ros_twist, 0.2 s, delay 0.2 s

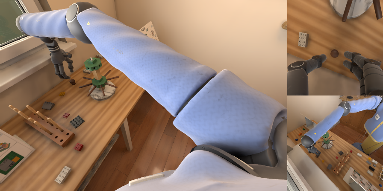R 983 172 108, -1 0 -100, -87 49 0, 51, tips 0 -38 176, 15 36 178, -15 36 178. Base. Camera 129 -31 688, 59 -26 -76, -40 -91 0

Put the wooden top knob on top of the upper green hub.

twist: {linear: {x: 0.002, y: 0.002, z: -0.003}, angular: {x: 0.00, y: 0.00, z: 0.00}}
gripper: {position: 0.052}
thumb: {thumb_x: 0.000, thumb_y: 0.000, thumb_z: 0.000}
index: {index_x: 0.000, index_y: 0.000, index_z: 0.000}
middle: {middle_x: 0.000, middle_y: 0.000, middle_z: 0.000}
cmd_vel: {linear: {x: 0.000, y: 0.000}, angular: {z: 0.00}}
